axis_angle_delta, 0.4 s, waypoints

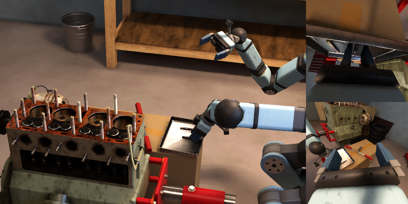R 570 -180 987, 66 75 -7, 72 -61 33, 94. L 587 65 690, 47 -3 -88, 6 100 0, 26. Camera 440 1823 2032, 16 -82 -56, -98 -20 2

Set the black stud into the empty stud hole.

right position: 0.0 0.0 0.0
left position: 0.0 0.0 -0.7; rotation: -0.28 -0.79 0.55 0.1
